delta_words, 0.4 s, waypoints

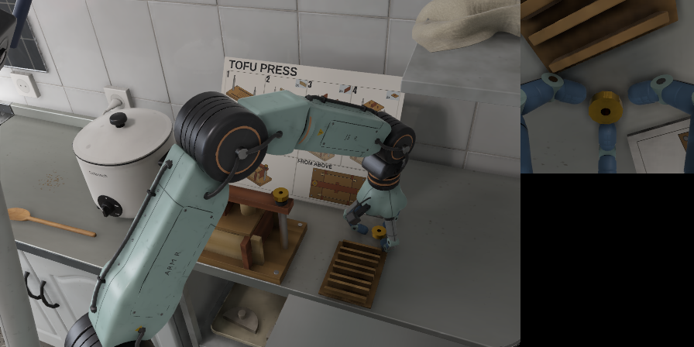R 181 773 731, 0 100 1, -22 -1 97, 42, tips 0 -29 133, 25 15 132, -25 15 133. Base. Camera 774, -5 63 78, 100 9 0

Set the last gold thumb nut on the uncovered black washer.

R down 1 tipaway 0 close 7t500502500i499499500m501499500 B500500500
